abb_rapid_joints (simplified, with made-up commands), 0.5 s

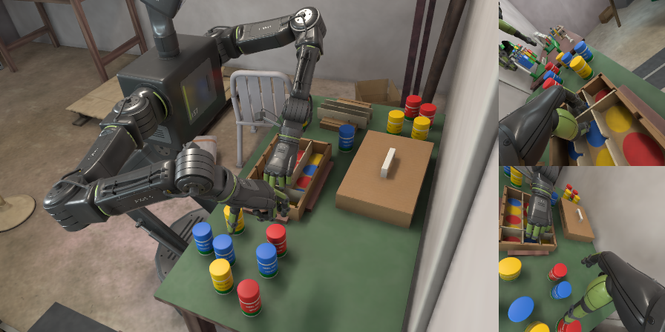R joints 93 77 -73 97 111 -77 -28, 451 -361 182, 0 0 -100, 65 76 0, 96, tips 15 -12 123, 24 105 124, 6 106 125, -10 40 67, -22 39 60. L joints 106 10 -117 99 119 -24 -23, 386 -124 36, 0 -8 -100, 4 100 -8, 14, tips 15 -33 124, 23 -61 125, 6 -61 125, -10 -39 63, -21 -39 58. Torso joints 309. Base. Camera 750 -857 821, -39 65 -65, 89 44 -10
T_ROB_R: MoveAbsJ [93.4,77.2,-73.2,96.7,110.8,-77.2,-28.5], v10, fine, tool0;
T_ROB_R: g_MoveTo 96.0;
T_ROB_R: Set_thumb [15.1,-12.3,123.0];
T_ROB_R: Set_index [23.7,105.4,124.3];
T_ROB_R: Set_middle [6.1,106.3,125.3];
T_ROB_R: Set_ring [-10.2,39.8,66.6];
T_ROB_R: Set_little [-21.6,38.8,60.2];
T_ROB_L: MoveAbsJ [105.9,10.4,-117.0,99.0,119.4,-23.8,-23.0], v10, fine, tool0;
T_ROB_L: g_MoveTo 13.7;
T_ROB_L: Set_thumb [15.2,-32.6,123.9];
T_ROB_L: Set_index [23.4,-61.2,125.0];
T_ROB_L: Set_middle [6.5,-61.4,124.8];
T_ROB_L: Set_ring [-9.6,-39.4,63.2];
T_ROB_L: Set_little [-21.5,-39.2,57.6];
Set_torso [309.0];
Set_base [0.0,0.0,0.0];

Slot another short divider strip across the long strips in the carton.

T_ROB_R: MoveAbsJ [93.5,77.2,-73.2,96.7,110.8,-77.2,-28.3], v10, fine, tool0;
T_ROB_R: Set_thumb [14.9,-12.0,123.1];
T_ROB_R: Set_index [23.1,105.6,124.3];
T_ROB_R: Set_middle [5.9,106.3,125.3];
T_ROB_R: Set_ring [-10.4,39.9,67.0];
T_ROB_R: Set_little [-21.4,38.8,60.0];
T_ROB_L: MoveAbsJ [108.3,19.0,-113.2,102.8,122.7,-30.4,-27.6], v150, fine, tool0;
T_ROB_L: g_MoveTo 14.0;
T_ROB_L: Set_thumb [15.2,-32.4,123.9];
T_ROB_L: Set_index [23.4,-61.1,125.0];
T_ROB_L: Set_middle [6.4,-61.3,124.9];
T_ROB_L: Set_ring [-9.7,-40.0,65.1];
T_ROB_L: Set_little [-21.6,-39.2,59.1];
